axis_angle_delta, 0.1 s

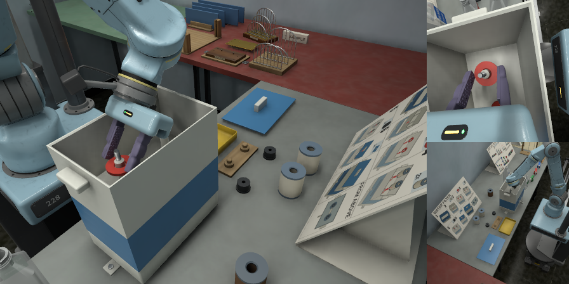R 404 12 212, 3 -66 -75, -100 -4 0, 43. Camera 757 -162 516, -50 60 -63, 78 63 -2

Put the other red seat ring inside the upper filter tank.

position: 0.0 -0.1 -1.8; rotation: 1.00 0.02 0.00 6.7; gripper: 3.7
